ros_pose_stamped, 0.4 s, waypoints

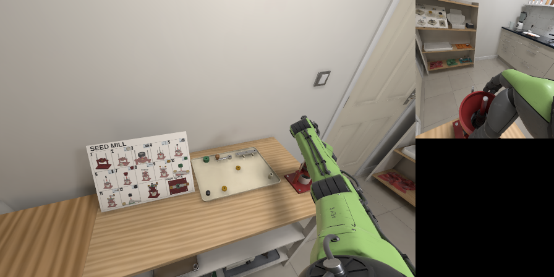R 408 -739 1043, 24 -33 -92, -82 -57 -1, 85, tips 15 -3 124, 23 97 126, 6 97 125, -10 43 56. Base. Camera 127 -41 1581, 71 -36 -61, -46 -89 0
pose: {position: {x: 0.4084, y: -0.7394, z: 1.0430}, orientation: {x: 0.866, y: -0.455, z: 0.184, w: 0.092}}
gripper: {position: 0.0847}
thumb: {thumb_x: 0.0154, thumb_y: -0.0029, thumb_z: 0.1242}
index: {index_x: 0.0234, index_y: 0.0970, index_z: 0.1256}
middle: {middle_x: 0.0060, middle_y: 0.0968, middle_z: 0.1251}
ring: {ring_x: -0.0101, ring_y: 0.0428, ring_z: 0.0559}
base: {forward: 0.0000, left: 0.0000, turn_left: 0.000}

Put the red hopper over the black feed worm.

pose: {position: {x: 0.4082, y: -0.7389, z: 1.0371}, orientation: {x: 0.869, y: -0.451, z: 0.184, w: 0.091}}
gripper: {position: 0.0698}
thumb: {thumb_x: 0.0167, thumb_y: 0.0203, thumb_z: 0.1252}
index: {index_x: 0.0219, index_y: 0.0839, index_z: 0.1271}
middle: {middle_x: 0.0058, middle_y: 0.0851, middle_z: 0.1250}
ring: {ring_x: -0.0100, ring_y: 0.0428, ring_z: 0.0558}
